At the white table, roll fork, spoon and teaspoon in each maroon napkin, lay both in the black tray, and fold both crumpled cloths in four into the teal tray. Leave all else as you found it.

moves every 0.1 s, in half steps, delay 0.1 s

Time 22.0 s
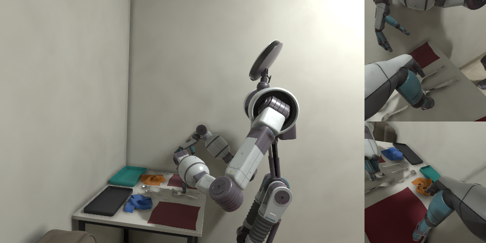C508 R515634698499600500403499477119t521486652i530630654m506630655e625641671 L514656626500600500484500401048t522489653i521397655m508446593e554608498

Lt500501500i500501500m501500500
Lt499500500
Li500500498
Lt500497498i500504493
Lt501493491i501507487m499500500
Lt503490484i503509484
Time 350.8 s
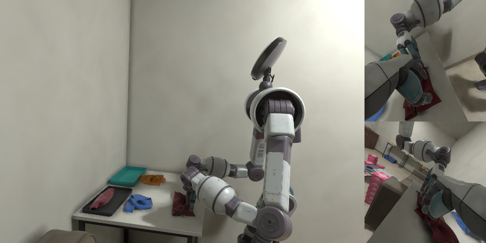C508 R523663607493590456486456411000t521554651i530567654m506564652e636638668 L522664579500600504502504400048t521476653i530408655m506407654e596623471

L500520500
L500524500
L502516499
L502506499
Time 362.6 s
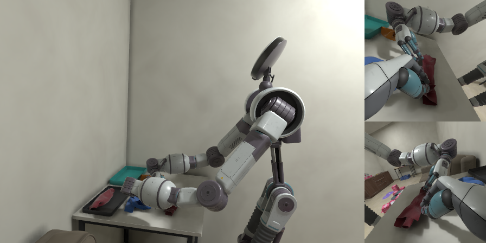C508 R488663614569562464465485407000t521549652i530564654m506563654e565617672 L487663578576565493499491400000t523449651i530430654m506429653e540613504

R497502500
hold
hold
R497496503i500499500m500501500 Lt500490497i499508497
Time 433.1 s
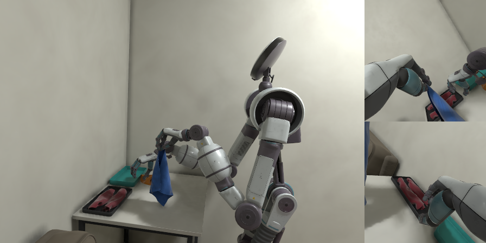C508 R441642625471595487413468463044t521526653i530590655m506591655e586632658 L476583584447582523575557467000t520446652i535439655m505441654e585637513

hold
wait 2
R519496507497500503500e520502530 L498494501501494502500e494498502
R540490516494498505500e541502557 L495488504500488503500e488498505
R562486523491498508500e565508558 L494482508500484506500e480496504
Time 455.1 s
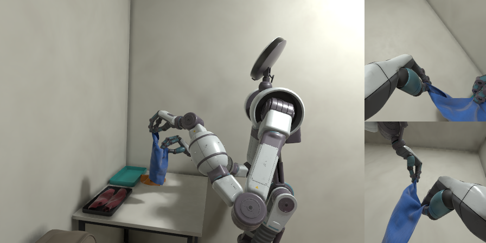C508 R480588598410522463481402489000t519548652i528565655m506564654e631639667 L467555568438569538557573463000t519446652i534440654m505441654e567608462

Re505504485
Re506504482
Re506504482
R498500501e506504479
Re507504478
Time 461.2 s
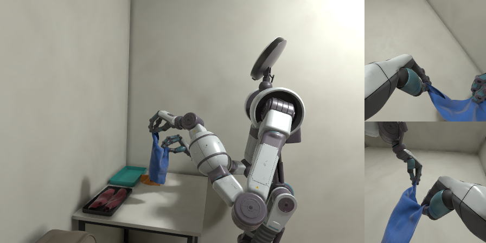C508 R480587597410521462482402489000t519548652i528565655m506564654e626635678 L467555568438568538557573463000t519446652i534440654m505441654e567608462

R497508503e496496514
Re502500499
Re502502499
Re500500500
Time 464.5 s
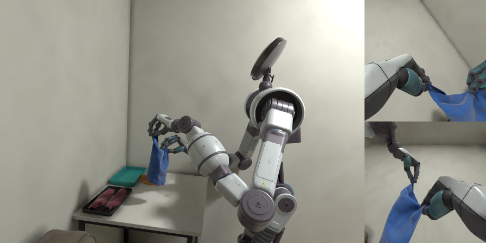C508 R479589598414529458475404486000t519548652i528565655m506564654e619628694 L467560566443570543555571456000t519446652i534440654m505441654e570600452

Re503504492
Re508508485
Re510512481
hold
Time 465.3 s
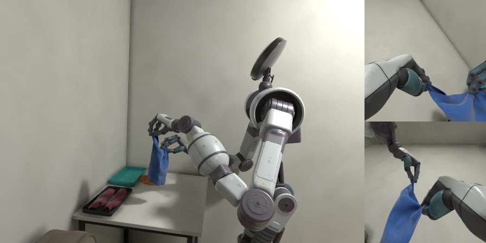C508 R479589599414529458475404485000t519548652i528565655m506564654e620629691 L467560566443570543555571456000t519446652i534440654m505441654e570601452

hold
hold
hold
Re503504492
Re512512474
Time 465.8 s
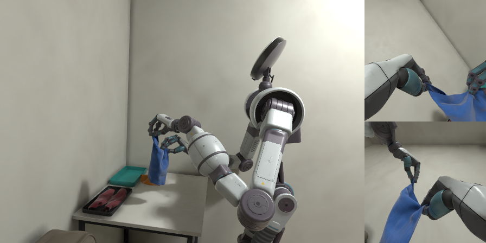C508 R479589599414529458475404485000t519548652i528565655m506564654e621630691 L467560566443570543555571456000t519446652i534440654m505441654e570601452

Re517518464
Re516516466
R500500500e511512472
Re509510477
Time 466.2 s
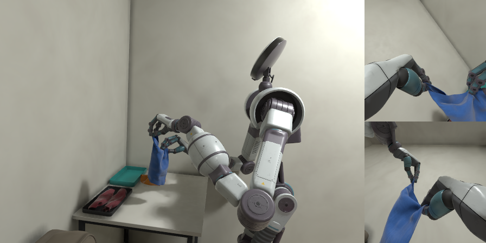C508 R479589599414529458475404485000t519548652i528565655m506564654e624633684 L467560566443570543555571456000t519446652i534440654m505441654e570600452

L500500500
R500500500e507508484
Re506508482
hold
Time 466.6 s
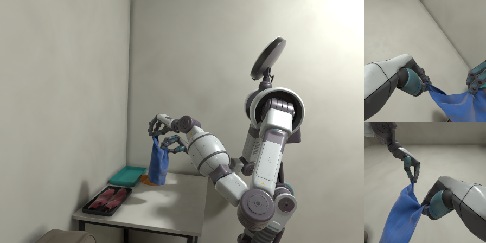C508 R479589599414529458475404486000t519548652i528565655m506564654e625634681 L467560566443570543555571456000t519446652i534440654m505441654e570601452

hold
hold
hold
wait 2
R500498484497496503500 L498516486499510498500
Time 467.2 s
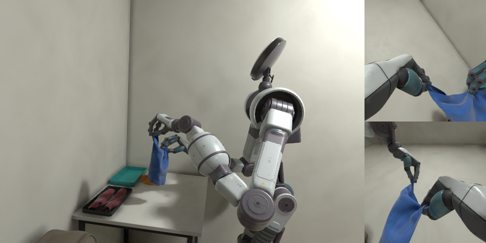C508 R479589599414529458475404485000t519548652i528565655m506564654e625634680 L467560566443570543555571456000t519446652i534440654m505441654e570600452

R499498472494492505500 L497534471496520495500
R499498462492490506500 L495542460496524495500
R499498462494490505500 L495538460498522494500
R501498476495492504500 L496524474499514496500
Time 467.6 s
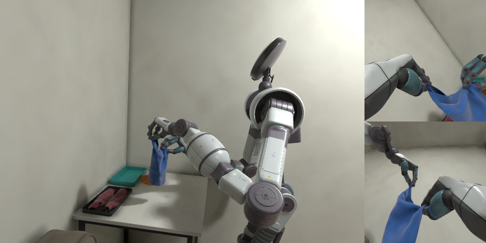C508 R479588593415524453479403488000t519548652i528565655m506564654e624637673 L467566561451573548550569447000t519446652i534440654m505441654e575583437

R500500494
hold
hold
hold
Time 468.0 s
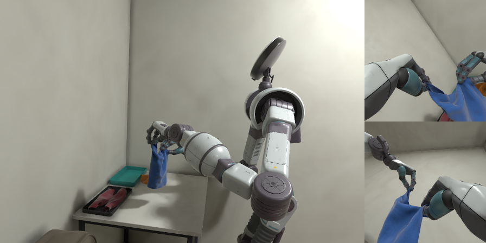C508 R479588591416523450480403489000t519548653i528565655m506564654e624637672 L467568559454574549549568445000t519446652i534440654m505441654e575579434

hold
L500500497
hold
R500500500
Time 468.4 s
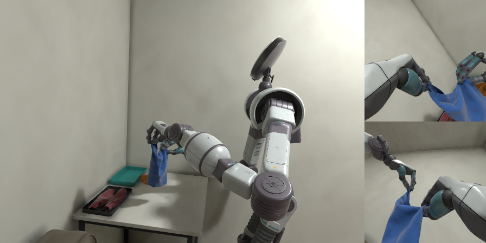C508 R479588591416523450480403489000t519548653i528565655m506564654e624637672 L467568559454574549549568445000t519446652i534440654m505441654e575578434

L500500500
hold
hold
hold
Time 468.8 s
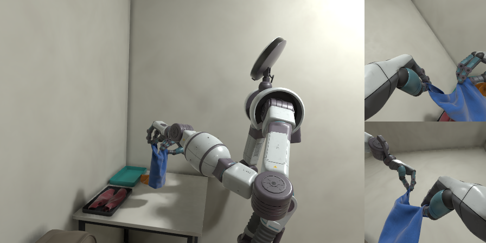C508 R479588591416523450480403489000t519548653i528565655m506564654e624637672 L467568559454574549549568445000t519446652i534440654m505441654e575578434

hold
R501498486497496503500 L500514487499510498500e501448473
R501496473495492504500 L496530474496520495500e498402452
R500496466494492505500e496510459 L492536462498522494500e499410459
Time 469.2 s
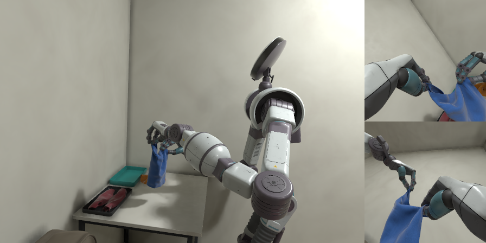C508 R480587588417520448482402490000t519548653i528565655m506564654e623638670 L467571557458575551546566441000t519446652i534441654m505441654e575569429

R501498467494492505500e499510456 L490538461498520494500e505468485
R502498475494492505500e500508463 L494528471499516496500e507512502
Re497504484 Le504518507
R502500499
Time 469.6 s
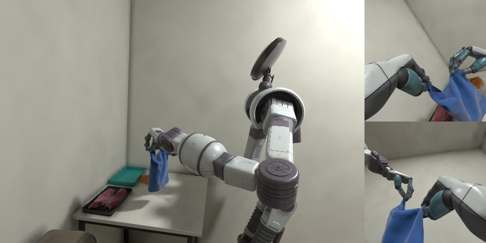C508 R480587583419516443486401493000t519548653i528565655m506564654e623639663 L466576551466576555541565436000t519446652i534441654m505441654e576567428

hold
R500500500 L500500500
hold
hold
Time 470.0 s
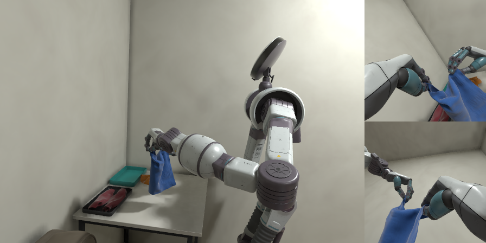C508 R480587583419516443486401493000t519548653i528565655m506564654e623639663 L466577552466576555541565435000t519446652i534441654m505441654e576567428

hold
hold
hold
hold
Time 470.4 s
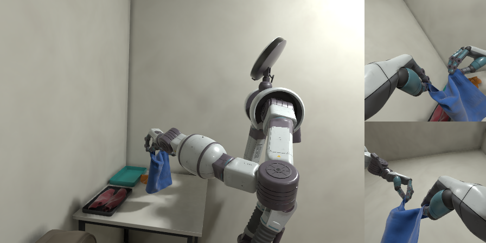C508 R480587583419516443486401493000t519548653i528565655m506564654e623639663 L466577551466576555541565435000t519446652i534441654m505441654e576567428

hold
hold
hold
hold
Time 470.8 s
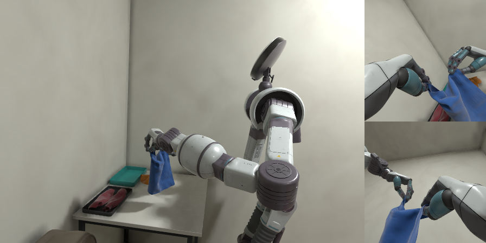C508 R480587583419516443486401493000t519548653i528565655m506564654e623639663 L466577551466576555541565435000t519446652i534441654m505441654e576567428

hold
hold
hold
hold
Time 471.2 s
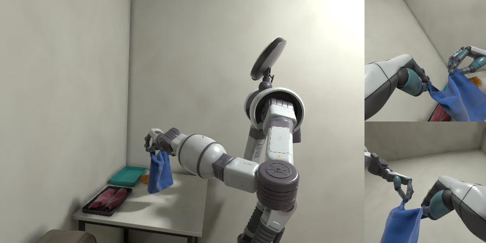C508 R480587583419516443486401493000t519548653i528565655m506564654e623639663 L466577551466576555541565435000t519446652i534441654m505441654e576567428

hold
hold
hold
hold
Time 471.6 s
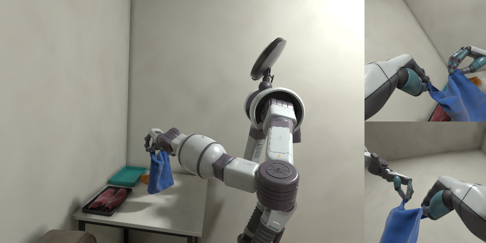C508 R480587583419516443486401493000t519548653i528565655m506564654e623639663 L466577551466576555541564435000t519446652i534441654m505441654e576567428

hold
hold
hold
hold
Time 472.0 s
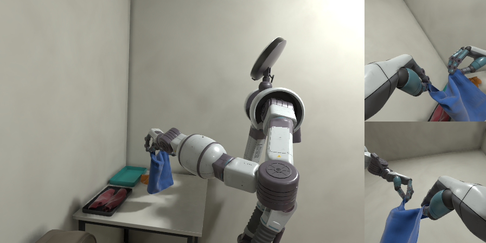C508 R480587583419516443486401493000t519548653i528565655m506564654e623639663 L466577551466576555541564435000t519446652i534441654m505441654e576567428

hold
hold
hold
hold
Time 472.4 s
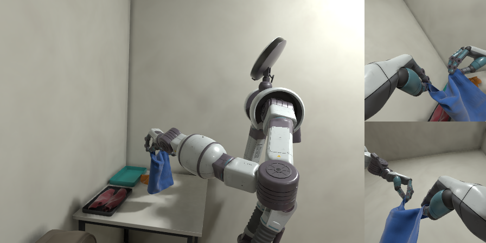C508 R480587583419516443486401493000t519548653i528565655m506564654e623639663 L466577551466576555541565435000t519446652i534441654m505441654e576567428

hold
hold
hold
Re505504485
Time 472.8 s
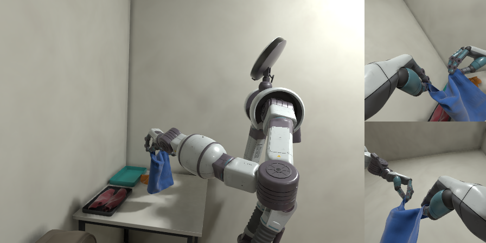C508 R480587583419516443486401493000t519548653i528565655m506564654e623639663 L466577551466576555541564435000t519446652i534441654m505441654e576567428

Re509506474
Re511506470
Re509504471
hold
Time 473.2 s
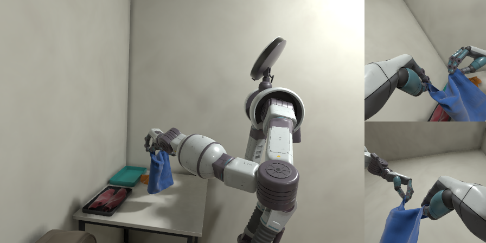C508 R480587583419516443486401493000t519548653i528565655m506564654e625641657 L466576551466576555541565435000t519446652i534441654m505441654e576567428

hold
Re500502497
hold
hold
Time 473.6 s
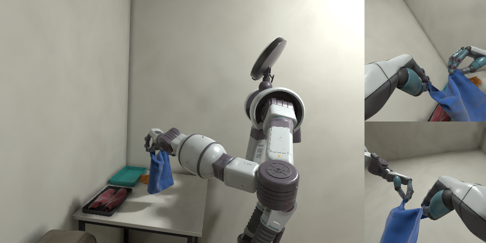C508 R480587583419516443486401493000t519548653i528565655m506564654e625641656 L466577551466576555541564435000t519446652i534441654m505441654e576567428

hold
hold
hold
hold
hold
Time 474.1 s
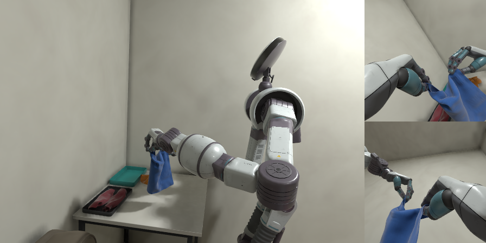C508 R480587583419516443486401493000t519548653i528565655m506564654e625641656 L466577551466576555541564435000t519446652i534441654m505441654e576567428

hold
hold
R495500491503492503500 L499508493497506500500
R492500481505486506500 L498516486496512498500
R487502479508482506500 L496526477495516497500
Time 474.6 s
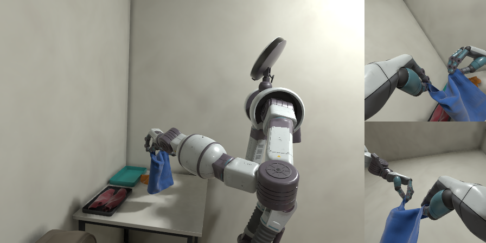C508 R480587581421515441488401491000t519548653i528564654m506564654e622640657 L466577550467577555539564433000t519446652i534441654m505441654e576569429

R489506478508482506500 L497530471492520497500
R490506479508482506500 L498530470492522497500
R493508480508484503500 L498528473495520497500
R495504488506488500500 L499518483496512498500i495513494
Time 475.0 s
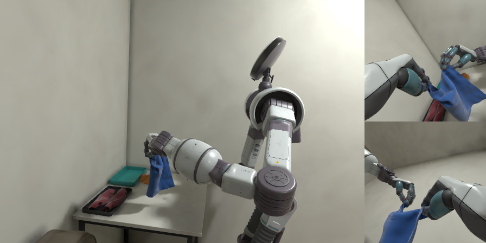C508 R478588576428515432494401485000t519548653i528564654m506564654e614639662 L466584545477580555530560426000t519446652i534441654m505440654e575575432

hold
hold
Li497515494
hold
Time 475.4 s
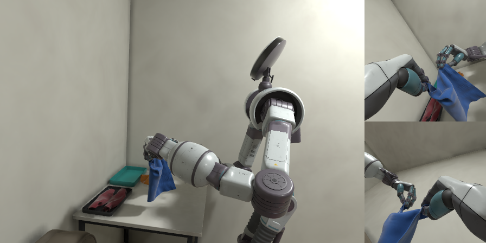C508 R477588576431517430494402483000t519548653i528564654m506564654e612638664 L466585543479581555528559424000t517445652i531440654m505440655e575576432

hold
hold
L498502501
hold
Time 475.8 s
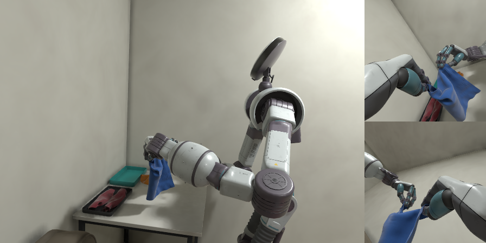C508 R477588575431517430494402483000t519548653i528564654m506564654e612638664 L466585543479581555528558424000t518446652i533441654m505440654e575576432

hold
hold
hold
hold
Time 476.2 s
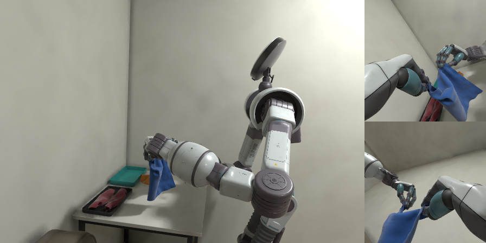C508 R477588575431517430494402483000t519548653i528564654m506564654e612638664 L466585544479581555528559424000t518446652i533441654m505440654e575576432

hold
R498504494504494502500 L501512489496510498500
R494510487508486503500 L499524477495518497500
R490514482510482502500 L495530473495520497500
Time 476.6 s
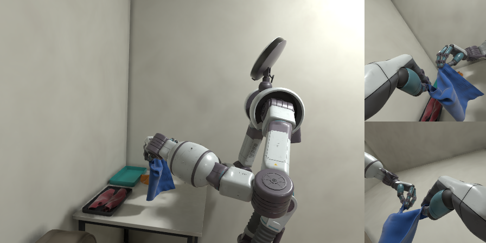C508 R477588575432517428496402481000t519548653i528564654m506564654e609637666 L467587542482582554525557422000t518446652i533441654m505440654e573577434

R490518482510480499500 L495528475495520497500
R493516485512480498500 L499522480495516497500
R495516488513482500500 L500516484495512497500
R498510494
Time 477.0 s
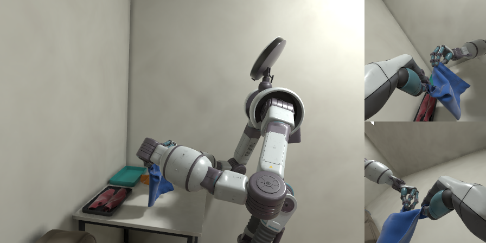C508 R476592571443523421499404473000t519548653i528564654m506564654e600633672 L466592537490584553516554417000t518446652i533441654m505440655e570579436

hold
R502500499502498499500 L502500499
Re493494511 Le499492496
hold
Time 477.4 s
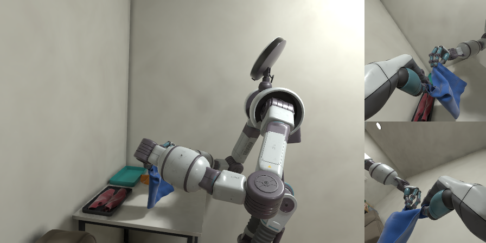C508 R476593570446525420500405470000t519548653i528564654m506564654e598632674 L466593536491585552515553417000t518446652i533441654m505440655e570578436

hold
hold
hold
hold
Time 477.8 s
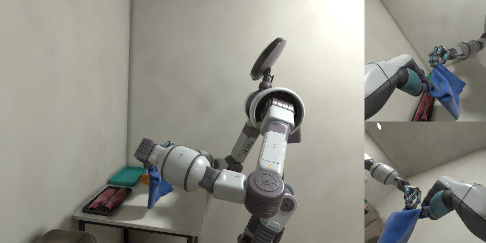C508 R476593570446525420500405470000t519548653i528564654m506564654e598632674 L466593536491585552515553417000t518446652i533441654m505440655e570578436

Re507506484
R499500498e515516459
Re520522441
Re521522435
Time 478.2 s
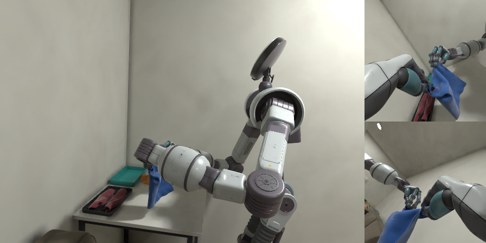C508 R476593570446525420500404470000t519548653i528564654m506564654e600635667 L466593537491585552515553417000t518446652i533441654m505440655e570578436

Re520520431
Re519518426
Re518516429
hold
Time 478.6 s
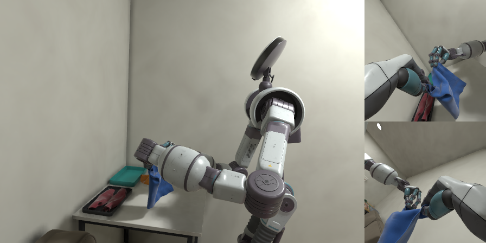C508 R476593570446525420500404470000t519548653i528564654m506564654e604639652 L466593536491585552515553417000t518446652i533441654m505440655e570578436

hold
hold
hold
hold
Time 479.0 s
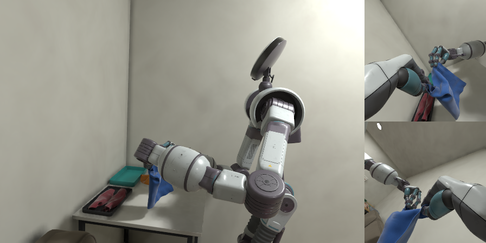C508 R476593570446525420500405470000t519548653i528564654m506564654e605639651 L466593536491585552515553417000t518446652i533441654m505440655e570578436

hold
hold
hold
hold
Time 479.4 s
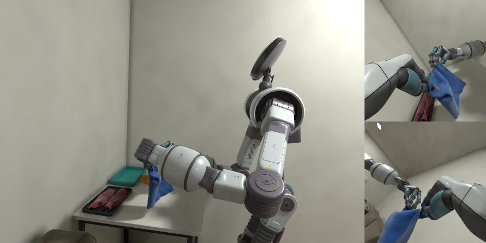C508 R476593570446525420500405470000t519548653i528564654m506564654e605639651 L466593536491585552515553417000t518446652i533441654m505440655e570578436

hold
hold
hold
hold
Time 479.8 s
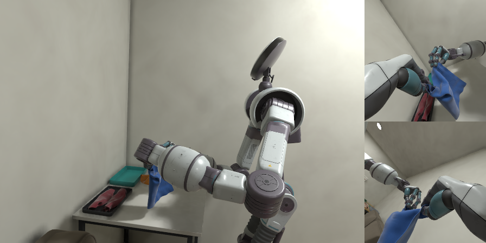C508 R476593570446525420500405470000t519548653i528564654m506564654e605639651 L466593536491585552515553417000t518446652i533441654m505440655e570578436

hold
hold
R500500503503500495500 L500502503500502500500
R501500504509498489500e484488561 L501504507498504501500
R502500512515496484500 L501504510
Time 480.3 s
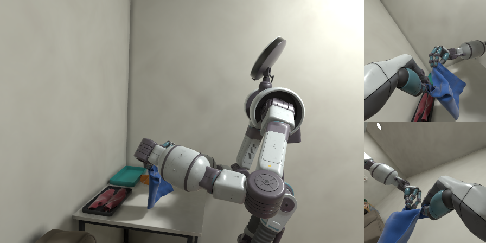C508 R476593570446528420497405469000t519548653i528564654m506564654e603638656 L466593537491585552514553416000t518446652i533441654m505440655e569578436

R503502516519496479500 L500504513497504500500
R503502519520496478500 L500506513497506500500
R503500519519496479500 L501506510497506500500
R502500514512498487500 L501504504
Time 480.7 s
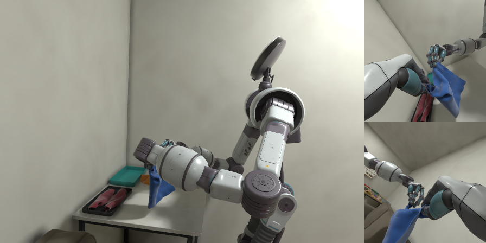C508 R477594573454545424485411456000t519548653i528564654m506564654e596631676 L467594539493586551511551415000t518446652i533441654m505440655e567579438

Re492488525
hold
hold
hold
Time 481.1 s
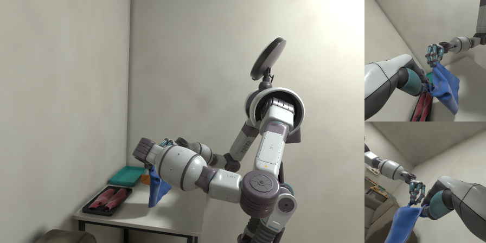C508 R477594574456550425482414453000t519548653i528564654m506564654e595630679 L467594539493586551511551415000t518446652i533441654m505440655e567579438

hold
hold
Re506510476
Re514522449
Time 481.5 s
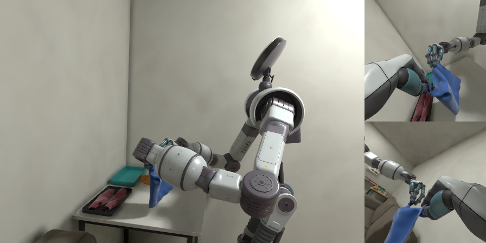C508 R477594575456550425482414453000t519548653i528564654m506564654e595630677 L467594539493586551511551415000t518446652i533441654m505440655e567579438

R500500497e518528432
Re516526429
Re516522426
Re515520425
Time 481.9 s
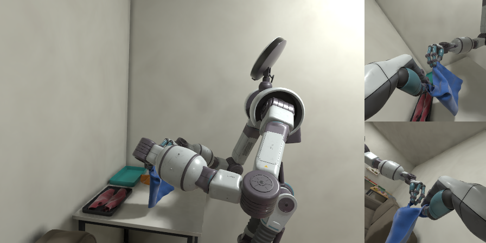C508 R477594574456550425482414453000t519548653i528564654m506564654e599636663 L467594539493586551511551415000t518446652i533441654m505440655e567579438

Re512516422
Re512514422
Re507508444
hold
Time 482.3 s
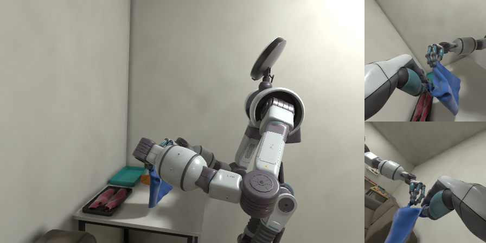C508 R477594574456550425482413453000t519548653i528564654m506564654e601639648 L467594539493586551511551415000t518446652i533441654m505440655e567579438

R498500501
L500500503
hold
R500500500
